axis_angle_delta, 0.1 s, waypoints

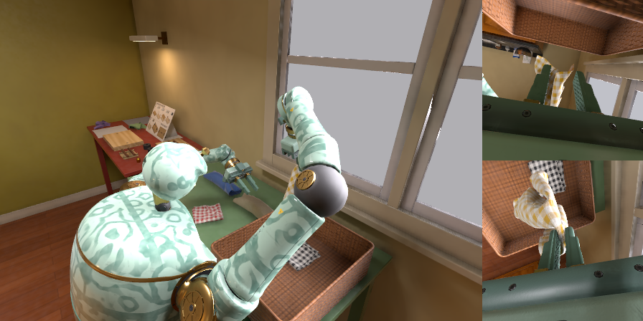R 504 -100 463, 31 -1 -95, 95 0 31, 9. L 499 146 261, 1 -90 -43, 100 1 0, 34. Base. Camera -75 -550 819, 54 72 -43, 80 -60 0

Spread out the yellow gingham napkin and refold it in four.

right position: 0.0 0.0 0.0; rotation: -0.63 -0.13 0.77 0.7; gripper: 0.5
left position: 0.0 0.0 0.0
base: 0.0 1.6 0.0
